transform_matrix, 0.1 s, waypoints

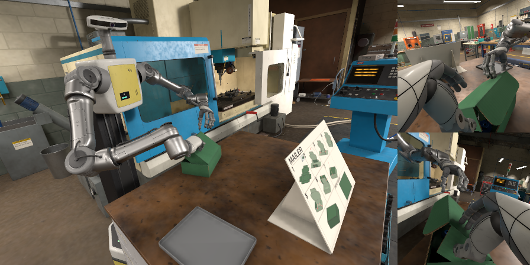R 530 -117 984, -26 53 -81, 41 82 40, 39, tips 14 23 134, 25 81 136, 6 77 135, -12 80 131. L 520 107 1033, -8 -57 -82, -77 55 -32, 65, tips 12 -10 134, 25 -91 135, 7 -92 135, -12 -92 131. Base. Camera 867 -887 1404, -33 87 -36, 94 32 -9
right matrix: -0.871 0.414 -0.264 0.530 0.229 0.818 0.527 -0.117 0.435 0.398 -0.808 0.984; gripper: 0.039; thumb: 0.014 0.023 0.134; index: 0.025 0.081 0.136; middle: 0.006 0.077 0.135; ring: -0.012 0.080 0.131
left matrix: -0.635 -0.769 -0.075 0.520 -0.604 0.554 -0.573 0.107 0.482 -0.318 -0.816 1.033; gripper: 0.065; thumb: 0.012 -0.010 0.134; index: 0.025 -0.091 0.135; middle: 0.007 -0.092 0.135; ring: -0.012 -0.092 0.131
base: 0.000 0.000 0.000

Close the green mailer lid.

right matrix: -0.911 0.348 -0.223 0.530 0.222 0.867 0.446 -0.119 0.348 0.357 -0.867 0.986; gripper: 0.038; index: 0.025 0.076 0.136; middle: 0.006 0.079 0.136; ring: -0.011 0.079 0.131
left matrix: -0.517 -0.853 0.062 0.513 -0.774 0.436 -0.460 0.102 0.365 -0.286 -0.886 1.038; thumb: 0.012 -0.011 0.134; index: 0.025 -0.092 0.135
base: 0.000 -0.001 0.001
